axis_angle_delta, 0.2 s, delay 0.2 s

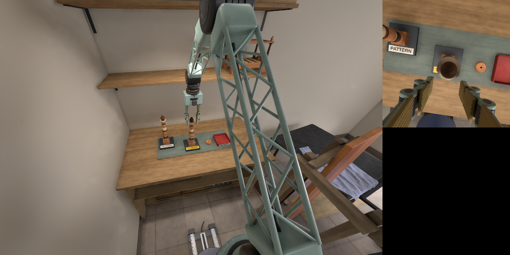R 872 -3 326, 0 0 -100, 0 -100 0, 59. Base. Camera 64 191 934, 76 -17 -63, -22 -98 0

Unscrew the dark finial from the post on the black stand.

position: 3.6 0.0 -0.3; rotation: -0.31 -0.95 0.01 0.3; gripper: 5.0
